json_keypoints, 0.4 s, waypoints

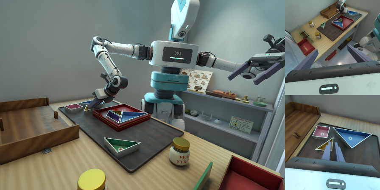R 307 -526 36, -40 -63 -67, -80 59 -9, 15. L 502 201 281, 6 -74 -67, -100 -6 -2, 128. Camera 1070 -329 321, -96 12 -25, 10 99 9
{"right": {"points": [354.1, -450.5, 116.4, 320.5, -536.6, 37.9, 292.8, -516.1, 34.8]}, "left": {"points": [494.7, 289.4, 361.7, 427.6, 196.4, 279.6, 575.4, 204.6, 283.1]}}

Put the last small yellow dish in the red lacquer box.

{"right": {"points": [354.1, -451.4, 121.4, 314.4, -533.0, 42.3, 298.4, -521.1, 40.6]}, "left": {"points": [494.6, 289.2, 361.7, 427.7, 196.1, 279.6, 575.4, 204.5, 283.1]}}
